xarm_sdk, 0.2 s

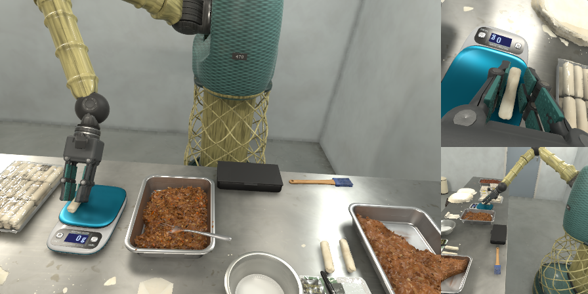R 836 -434 59, 69 -5 -72, -8 -100 -1, 25. Camera 1411 -107 598, -84 4 -54, 0 100 8
arm.set_servo_cartesian([836.2, -433.6, 58.7, -179.0, -43.8, -5.5])
arm.set_gripper_position(189)

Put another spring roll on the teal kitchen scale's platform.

arm.set_servo_cartesian([835.6, -433.1, 59.0, -179.0, -43.9, -5.5])
